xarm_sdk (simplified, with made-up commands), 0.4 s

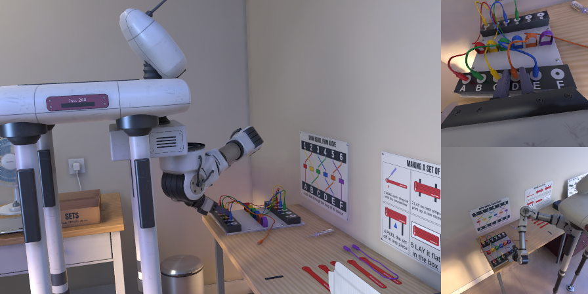R 473 454 60, 85 14 -50, 16 -99 0, 21. Base. Camera 47 -1252 608, 23 96 -16, 97 -24 -5
arm.set_servo_cartesian([472.6, 453.7, 60.5, -179.6, -59.7, 8.7])
arm.set_gripper_position(166)
base.move(0.0, 0.0, 0.0)

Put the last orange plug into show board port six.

arm.set_servo_cartesian([443.2, 446.3, 106.0, -179.9, -50.6, 9.5])
base.move(0.0, 0.1, 0.0)
